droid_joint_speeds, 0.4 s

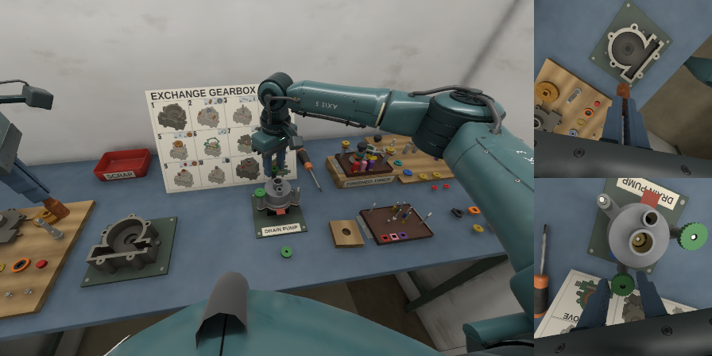R joints 88 23 -91 78 -90 89 -158, 527 -94 976, -2 0 -100, -56 83 1, 35. L joints 106 71 -89 113 -79 103 -22, 391 328 1101, 1 0 -100, -91 -42 -1, 5. Torso joints 428. Base. Head -9 45. Camera 110 -12 1359, 70 -11 -70, -15 -99 0

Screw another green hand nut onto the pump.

[0.06, 0.00, -0.07, 0.01, 0.06, -0.04, 2.20, 1.00, 0.01, 0.00, 0.01, -0.01, 0.01, 0.02, 0.00, 1.00, -0.008, 0.000, 0.000, 0.000, 0.00, 0.00]
